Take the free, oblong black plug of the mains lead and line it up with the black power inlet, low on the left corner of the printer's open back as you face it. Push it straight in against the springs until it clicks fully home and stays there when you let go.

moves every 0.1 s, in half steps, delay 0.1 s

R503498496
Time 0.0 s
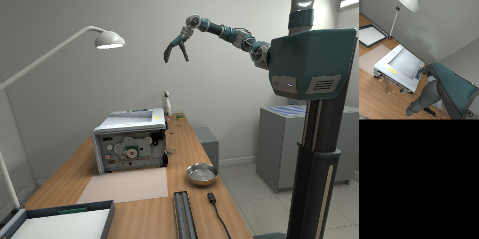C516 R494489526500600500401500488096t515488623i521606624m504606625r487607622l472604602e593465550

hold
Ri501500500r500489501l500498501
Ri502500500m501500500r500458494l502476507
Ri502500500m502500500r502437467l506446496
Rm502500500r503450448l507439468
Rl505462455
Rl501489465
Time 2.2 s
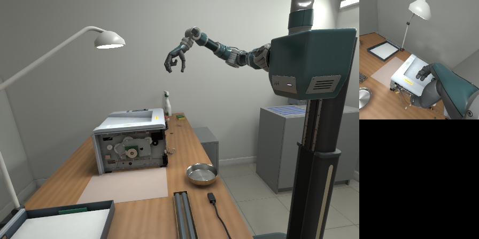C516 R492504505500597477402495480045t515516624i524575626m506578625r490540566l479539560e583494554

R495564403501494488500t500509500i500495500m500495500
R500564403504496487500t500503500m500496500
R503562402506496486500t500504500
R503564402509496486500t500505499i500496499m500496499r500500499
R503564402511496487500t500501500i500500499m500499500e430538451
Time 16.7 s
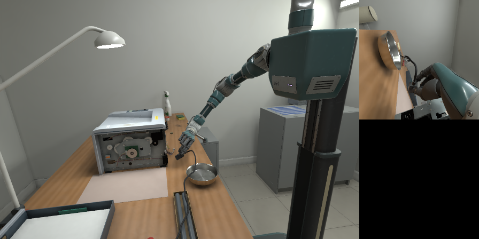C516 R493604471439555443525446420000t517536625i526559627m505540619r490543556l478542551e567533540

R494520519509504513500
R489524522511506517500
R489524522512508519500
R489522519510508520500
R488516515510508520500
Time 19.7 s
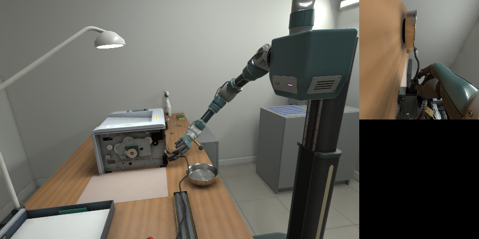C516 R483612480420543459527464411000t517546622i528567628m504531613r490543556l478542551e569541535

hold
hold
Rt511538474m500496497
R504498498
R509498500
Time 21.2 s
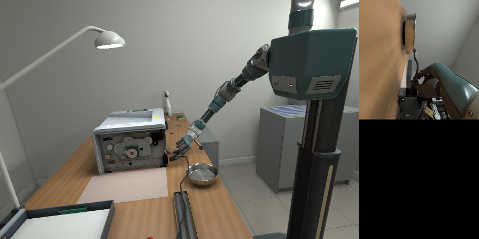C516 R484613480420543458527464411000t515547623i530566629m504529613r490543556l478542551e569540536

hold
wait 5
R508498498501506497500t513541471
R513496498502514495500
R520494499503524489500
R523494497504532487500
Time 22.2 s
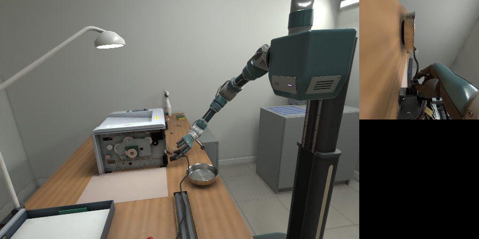C516 R485612480419545464521464409000t515547623i530566629m504529614r490543556l478542551e571539537

R524494499504538487500
R524496499504538487500
R521496501504538487500t513535478i482449474m500500499
R519498497503538485500t512529484i483452477m500503502r500501498l500501499
R518498495503538485500t512522489i484456480m501505504
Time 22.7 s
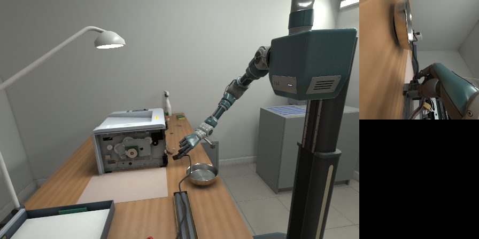C516 R490612481418557492486467407000t516547623i530566629m504530614r490543556l478542550e584538542

R516498496504536487500t511520491i486459483m501506505
R513498498504536487500i486461482r499500500
R512498501504538487500t510522490i487464484m501506504r499500501l500499501
R511498503504538487500t511527487i488463483m501504503
R509500504504538487500t511533483i486461480m500502501
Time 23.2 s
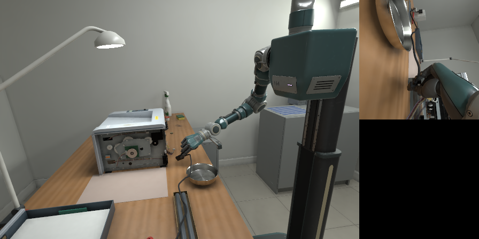C516 R494612482428567518454473416000t516540625i528561628m505532616r489544555l478542550e609558526

R505502504504538487500t512538479i486459478m498500500
R504504503505540484500t512533483i487461480m499502501l501500500
R503504501505540484500t512528487i488464483m500504503e503540357
R504506498505538484500t513533484i487461481m501502502e491524386
R500504500504538487500t513539479i486459479m500500501e482516408
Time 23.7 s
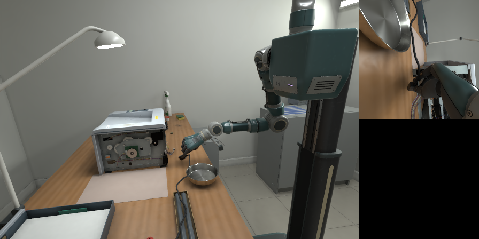C516 R496614485448574542426484435000t516539625i528560628m504532616r489544555l478542550e620575486

R500504500504538487500t513532485i487462482m501502502e474512414
R499504498504538487500t511528487i488464483m500504502e469508426
R499506498506536486500t511525489i488466485m501505503e464506440
R499506498504532487500e466504457
R497504499503526489500t511527488e469504475
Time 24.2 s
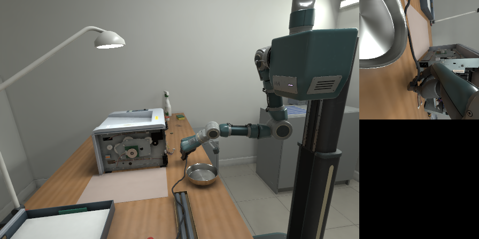C516 R497616485473578557408497462000t516539625i528560628m505533616r489544555l478542550e614578466

R499504498504518494500e479502490
R500506500503512496500t508521492i491474490m499503502e487502500
R499506498501506497500t503507498i497491498m500501501e491502509
R496504500t500499500i501500500m500501500e491502518
R495504498t500499500i502501500e491502522
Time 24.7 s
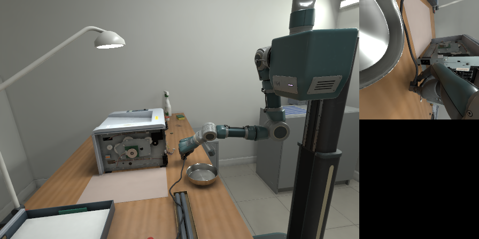C516 R497617485484578561404502473000t516538626i527561628m505533616r489544555l478542550e609578463

R494504496t500501500i500499500e491502522
R494502496t499499500i500499500m500502501e491502522
R491500496t499498500i500501500m500504502e489502522
R489500497t499493499i498506498m499515505r500499502l501499502e486502521
R488502495t498489499i497508496m498523507r500498505l500499503e486502521
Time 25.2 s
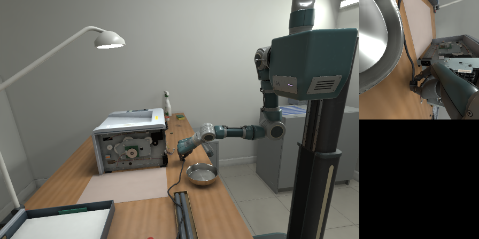C516 R494618485485578561404502473000t517538625i528563629m506534616r489544555l478542550e607579468

R490502494i497512495m499524507r501497507l501498506e486502521
R494500496i498504497m500518505r500499503l501498504e490500521
Ri497498499m501515504r500498504l501498503e494500514
Ri497492500m501513504r500499503l501499503
Ri497490499m502513503l500500502
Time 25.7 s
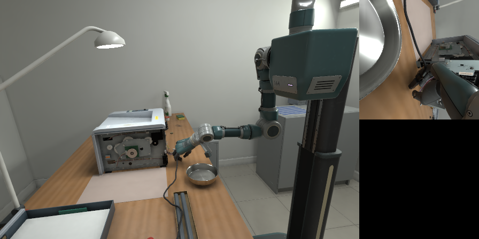C516 R492618484485578561404502473026t515528624i525576625m504560623r490540563l479539556e604579473

Ri497487499m503513504r500500502l500500502
Ri496485498r500500502
Ri496482498m504513504l500500501
Ri495481497m504514504
Ri495479496m505515504
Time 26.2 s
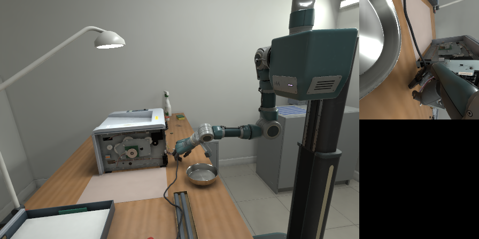C516 R492618484484578561404502473026t515527624i526575626m505562624r490540566l478539559e604579473

Ri498488497m502506501
Ri502504501m498494498
Ri502509503m497491498
Rm498493499
Ri501504501
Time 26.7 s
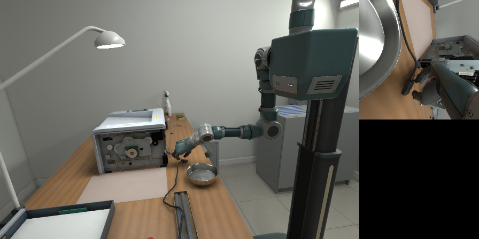C516 R492618484484578561404502473024t515527624i523563625m507568626r490540566l478539559e604579473

hold
R501498497500502500500
R499494494500508500500e491500491
R499492489500516500500e486502487
R500492487503524501500e478502484
R501494484503528501500e476502483
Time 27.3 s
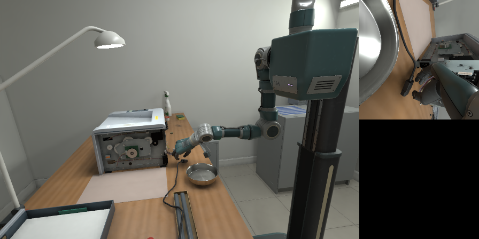C516 R492617484488578561402502478024t515527624i524566625m506566626r490540566l478539559e603579471

R500494482503530501500e470500486
R500496482500530500500e466500491
R500498487500530500500e464500496
R500500491500526500500e466498499
R500500496503520501500e472498503
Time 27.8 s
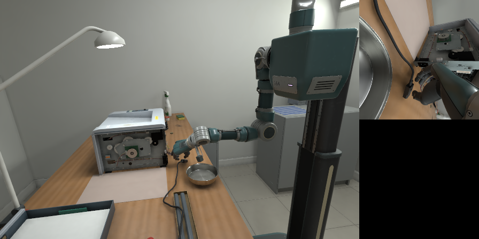C516 R492617480503578563400502503024t515527624i524566625m506566626r490540566l478539559e596579468

R501500497502514499500
R501500497500506500500
hold
hold
hold
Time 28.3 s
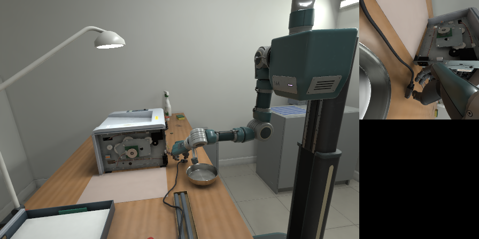C516 R492617479510578562401502513024t515527624i524566625m506566626r490540566l478539559e592579468

R502500499e498500510
R504504498e497500515
R504508498e495500521
R504510498e494500519
R501510497e492500520
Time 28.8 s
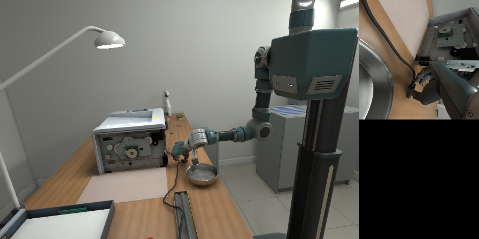C516 R493618479510578562401502513024t515527624i524566625m506566626r490540566l478539559e592579470

R500510496e491498518
R500510496e491498518
R501508497t500501500e491498518
R502506499e492498520
R502506499e492498520
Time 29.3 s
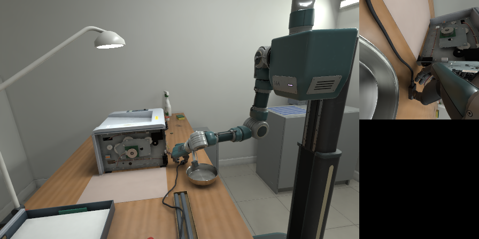C516 R492621479510578562401502513023t514528624i524566625m506566626r490540566l478539559e590579475

R502508499e492498520
R502508499e491498518
R502498499e500500500
Rt502499500
Rt503499500
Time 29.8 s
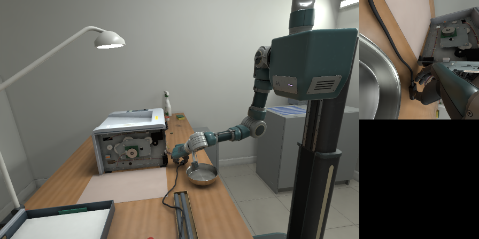C516 R492621479510578562401502513022t514528624i524566625m506566626r490540566l478539559e588578478

hold
hold
hold
Rt503499501
hold
hold
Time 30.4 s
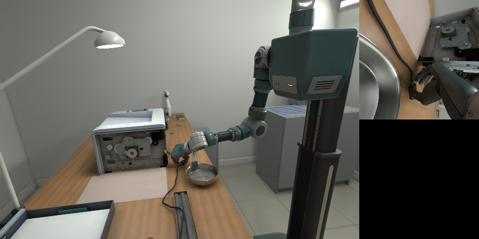C516 R492621479510578562401502513023t514528624i524566625m506566626r490540566l478539559e589578477

hold
R502504499e497498508
R503506501500502500500e493498513
R506506499500508500500e489498510
R512506496500516500500t503499500e487500500
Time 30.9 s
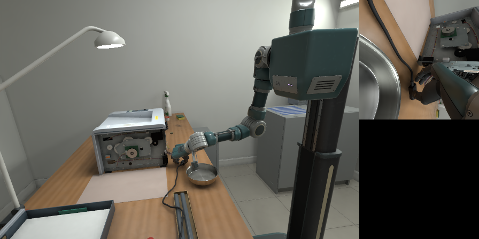C516 R492621479510578562401502514023t514528625i524566625m506566626r490540566l478539559e588578479

R514506497501524502500e481498498
R516506496501526502500e477496498
R511504499500518500500t504498500e482496500
R506502499500508500500
hold
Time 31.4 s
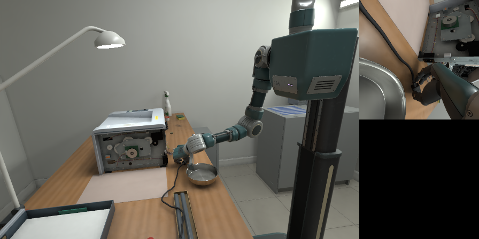C516 R495622478520578560405502530025t515526624i524566626m506566626r490540566l478539559e584578478

Rt503501500
Rt502502500
Rt501502500
Rt501502500
Rt500502500
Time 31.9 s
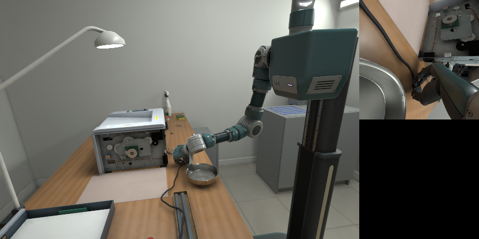C516 R495623478520578560405502530024t517527624i524566626m506566626r490540566l478539559e584578478

R500500500494496496500e495498516
R500502500484492490500t499501500i500498500m500498500e491494536
R503500501482492491500t499500500i500494500m500499500
R506498499t499500500
R509498495496498497500i500494500
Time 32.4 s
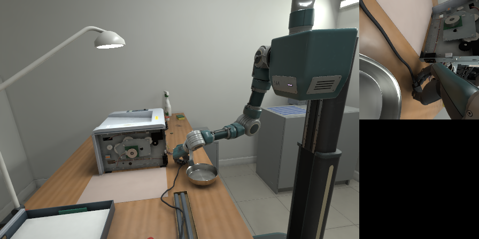C516 R495623478521582553404508526022t516527625i524562626m506566626r490540566l478539559e583577483

R507498496i500494500
R504498498500500500500i500494500
Ri500494500
Rt500504499i499494499m500498499
Rt502526492i497489495m499488495r500501498l501501499
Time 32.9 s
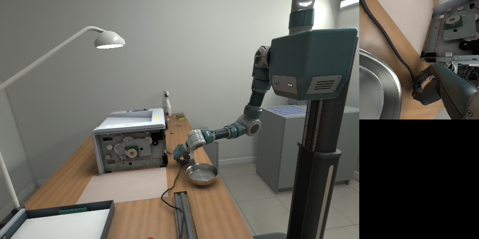C516 R496623478522582553404509525019t515526625i524555626m506565626r490540566l478539559e584577483

Rt506544479i495481490m499479490r500500497l501501497
Rt508552469i494475485m499476487r500500497
Rt508549469r500500497l501500497
Rt508550469i493472484m498476487r500500497
Rt508549469m500477488r500500497l500500498
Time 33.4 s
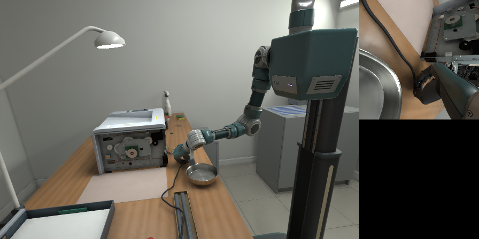C516 R496623478522582553404509525010t516532624i523555626m504560624r490540562l479539556e584577483

Rt507549469i493471483m500478488r500500497l500500498
hold
Rr500501497l500501498
R504496498
R504492498501498502500
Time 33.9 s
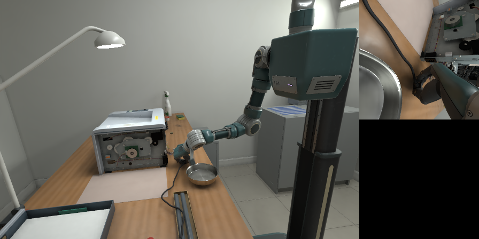C516 R496623478522582553404509525010t516531624i524554625m506559624r490541558l479540553e584577483

R504488498499490503500r500501499l500501499
R506486499498478505500
R506484499498468510500
R508484498499462512500t506549469m499479489r499501499l500501499e534490561
R508486498499460512500
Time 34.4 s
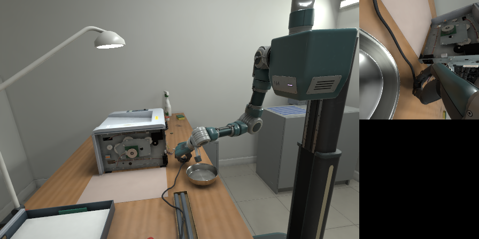C516 R496620478509583555401505509010t516531624i524554625m506559624r490542557l478541551e588577489

R508486498498460510500
R508488498497460511500
R506488499497460511500
R504490500497460511500
R504490500497462511500
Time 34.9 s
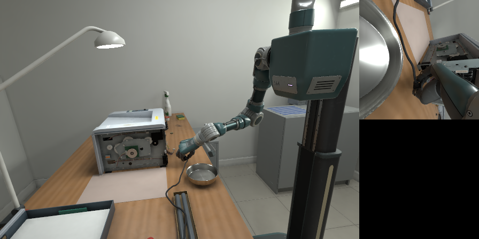C516 R497617478482584552403495475010t516531624i524554625m505559624r490542556l478542551e596572505

R504492500497462511500t505549468r500501500
R504494500497460513500
R503494501497460513500
R503496501497460511500
R500494500497460511500
